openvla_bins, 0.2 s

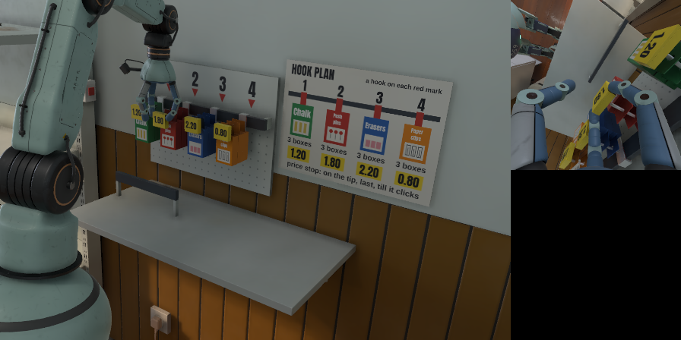R -269 -154 1380, -9 94 32, 53 -23 82, 55, tips 0 -43 147, 28 14 149, -29 13 149. Base. Camera 626, 6 -94 -34

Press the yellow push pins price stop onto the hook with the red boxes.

130 127 130 127 127 129 72 128 128 128 128 128 128 128 128 128 128 128 128
